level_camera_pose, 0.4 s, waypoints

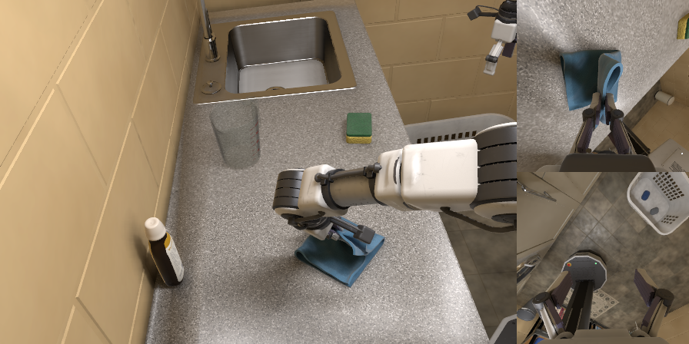R 559 705 1073, 0 100 0, 70 0 72, 96. L 65 707 561, 30 88 37, 56 -47 68, 7. Camera 803, -8 69 72, 99 11 0
R640676518500600500570500572096 L516677390530588537556453568007

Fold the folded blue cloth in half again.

L515678389545571555545429555006
